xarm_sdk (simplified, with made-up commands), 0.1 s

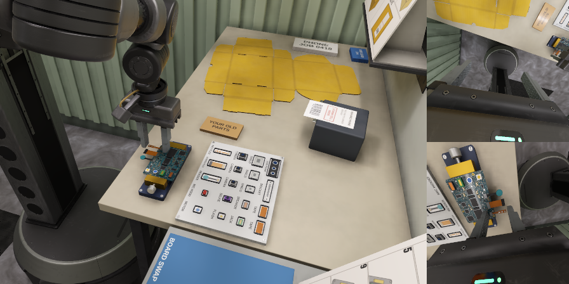R 407 -184 37, 0 0 -100, -100 8 0, 41. L 362 136 308, 0 0 -100, 0 -100 0, 110. Base. Camera 637 -710 530, -14 75 -65, 98 21 4
right.set_servo_cartesian([407.2, -184.1, 37.3, 179.9, 0.0, -94.7])
right.set_gripper_position(315)
left.set_servo_cartesian([362.2, 136.5, 308.4, -180.0, 0.0, 0.1])
left.set_gripper_position(850)
base.move(0.0, 0.0, 0.0)

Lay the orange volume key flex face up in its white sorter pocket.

right.set_servo_cartesian([407.3, -184.1, 37.3, 179.9, 0.0, -94.7])
right.set_gripper_position(230)
left.set_servo_cartesian([362.2, 136.4, 308.4, -180.0, 0.0, 0.1])
